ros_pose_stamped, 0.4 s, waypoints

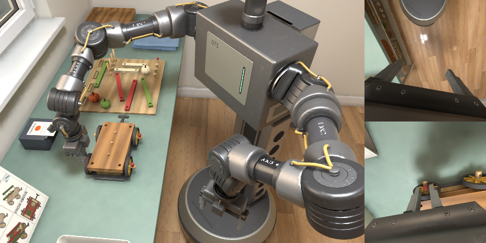R 620 -207 853, 0 0 -100, -61 -80 0, 22. L 365 298 940, 0 0 -100, -41 91 0, 110. Base. Camera 684 581 1761, -38 -58 -72, -83 55 0
right_pose: {position: {x: 0.6205, y: -0.2075, z: 0.8533}, orientation: {x: -0.948, y: 0.320, z: 0.001, w: 0.000}}
right_gripper: {position: 0.0215}
left_pose: {position: {x: 0.3646, y: 0.2982, z: 0.9400}, orientation: {x: -0.207, y: 0.978, z: -0.002, w: 0.001}}
left_gripper: {position: 0.1100}
base: {forward: 0.0000, left: 0.0000, turn_left: 0.000}

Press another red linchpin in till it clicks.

right_pose: {position: {x: 0.6048, y: -0.1956, z: 0.8817}, orientation: {x: -0.998, y: 0.064, z: 0.022, w: 0.016}}
right_gripper: {position: 0.0671}
left_pose: {position: {x: 0.3643, y: 0.2982, z: 0.9400}, orientation: {x: -0.207, y: 0.978, z: -0.002, w: 0.001}}
